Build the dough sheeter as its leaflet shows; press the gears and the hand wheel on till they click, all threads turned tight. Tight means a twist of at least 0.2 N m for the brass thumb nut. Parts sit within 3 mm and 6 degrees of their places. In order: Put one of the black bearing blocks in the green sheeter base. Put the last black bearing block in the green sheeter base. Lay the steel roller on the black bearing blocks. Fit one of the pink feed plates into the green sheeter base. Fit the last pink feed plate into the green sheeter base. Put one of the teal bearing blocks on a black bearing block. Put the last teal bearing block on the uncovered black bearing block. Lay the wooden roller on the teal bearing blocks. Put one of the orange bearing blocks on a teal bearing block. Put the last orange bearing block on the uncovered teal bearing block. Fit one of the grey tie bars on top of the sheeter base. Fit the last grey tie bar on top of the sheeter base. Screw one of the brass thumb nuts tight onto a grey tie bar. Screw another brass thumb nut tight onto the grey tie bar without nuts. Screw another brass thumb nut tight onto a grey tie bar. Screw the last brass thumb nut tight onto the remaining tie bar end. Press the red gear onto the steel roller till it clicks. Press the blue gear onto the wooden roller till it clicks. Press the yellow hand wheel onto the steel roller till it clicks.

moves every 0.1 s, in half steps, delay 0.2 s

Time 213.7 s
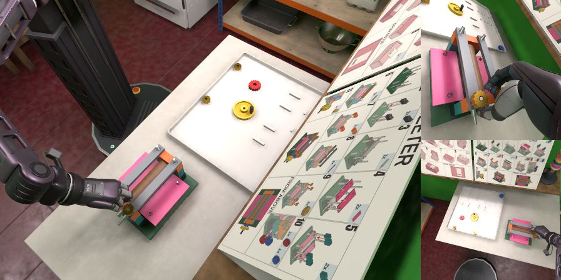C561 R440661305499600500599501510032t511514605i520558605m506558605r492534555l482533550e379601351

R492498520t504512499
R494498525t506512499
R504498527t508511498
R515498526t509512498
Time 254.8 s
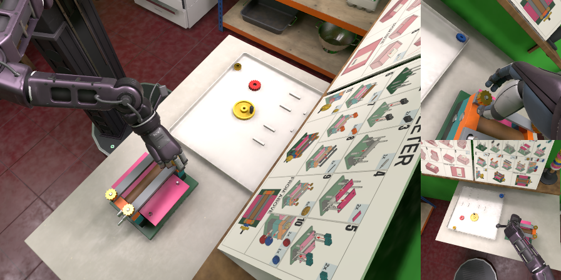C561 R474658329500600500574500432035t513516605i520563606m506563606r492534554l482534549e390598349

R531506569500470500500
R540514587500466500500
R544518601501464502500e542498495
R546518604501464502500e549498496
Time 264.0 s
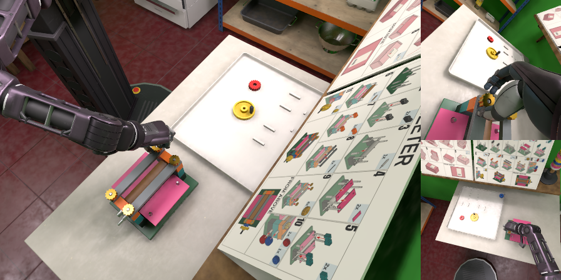C561 R463661342500600499581501558033t512511605i520558605m506558605r491535547l482535543e387598349

R464500482i500501500m500501500
R496500487t500502500r500499502l500499502
R514500487m499494499
R515500480m499492498
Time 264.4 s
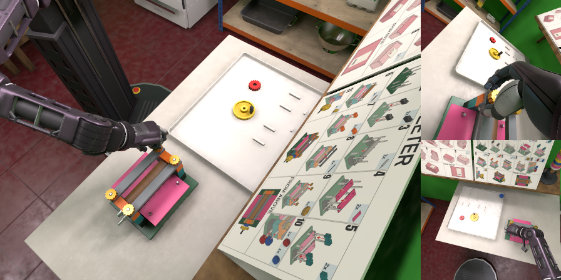C561 R458661340500600500581500559028t513520604i520558605m506565606r491535547l482535543e384598350

R515500477m499491498r500500501
R515500477500502500500m499490498
R508500476m499491498
R502500481i498493499m500494498
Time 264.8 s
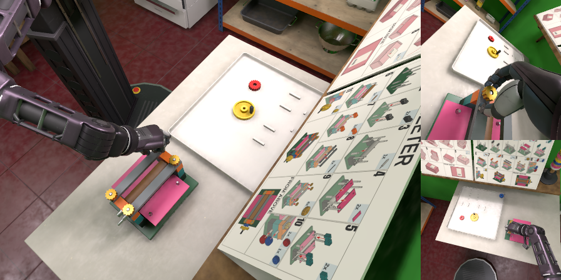C561 R461661336500600500581500559029t513520604i522563606m506561606r492534549l482534545e388598349

R517500507i498491499m500501500
R533500535i498489498m500504501
R523498538i499491498
R500498522i500499500m500503501r500500502l500500501
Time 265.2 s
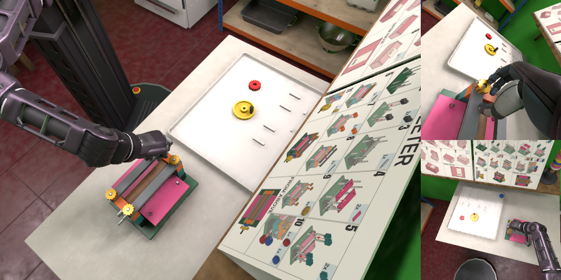C561 R464662336500600500581500558024t513520604i520558605m505556604r492534549l482534545e391598349

R486498518i500503501
R486498522t504505500
R495498527t505506500l501500501
R499498525t507508500
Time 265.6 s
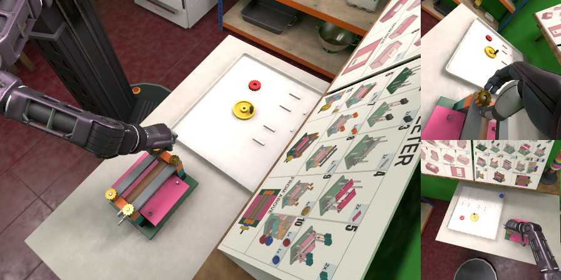C561 R463661340500600500581500558031t508514604i520558605m505559605r492534551l481534546e388598349

R477498507t506511499
R453498485t504513499
R464500480
R496500487t498500500r500500501l500500501
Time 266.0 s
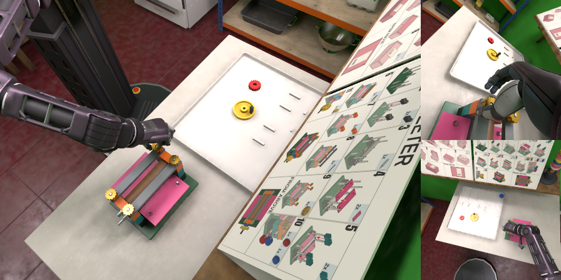C561 R460661341500600500581500558026t515520605i520558605m505559605r492534551l482534546e384598350

R514502487t497496500m500493498
R516500479m499492498r500500501
R515500477m499491498
R515502477m499490498l500499501
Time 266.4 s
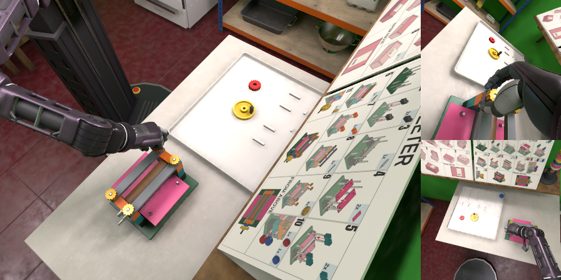C561 R460661338500600500581500559028t513521604i520560606m506564606r492534552l482534547e386598350

R507502474m500491498
R503500479i499493499
R517500507i499491499m500501500
R534500537i499489498m500504501
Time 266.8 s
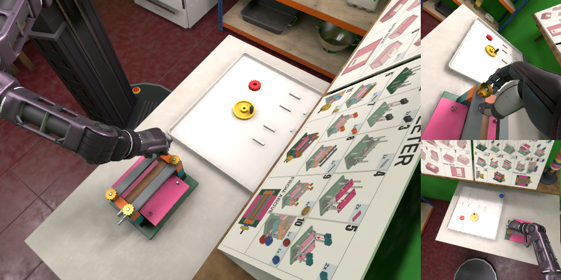C561 R462661334500600500581500558027t513520604i521566606m505555604r492534553l482533548e390598349

R523500538i499491498
R500498522i500499500m500503501r500500501
R486498518i500503501
R486498522t504505500
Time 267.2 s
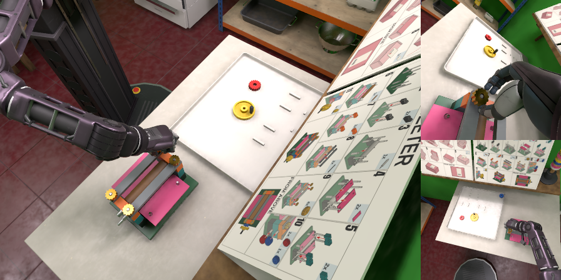C561 R465661338500600500581500558028t509516604i520555604m505558605r492534553l482533548e390598349

R495498527t506506500
R499498525t507509500
R477498507t507511499
R453498485t505514499
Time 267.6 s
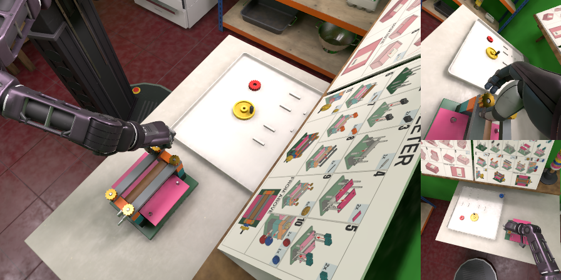C561 R463661341500600500581500558034t510512605i520558605m505559605r492534553l482533548e387598349

R464500480t502511498
R496500487t498500500r500499501l501500501
R514502487t497496500m500493498
R515502480m499492498r500500501
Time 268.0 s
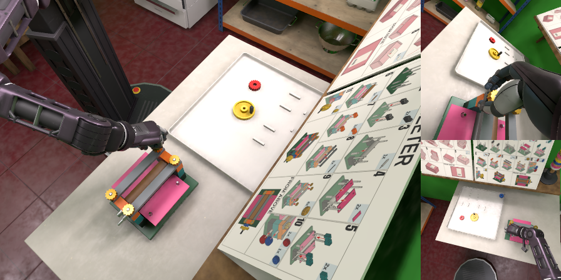C561 R458661340500600500581500558023t516525604i520558605m506565607r492534553l482533548e384598350

R515500477m499491498
R515500477m499490498
R507502474t499499500
R503502479i499494499m499495498
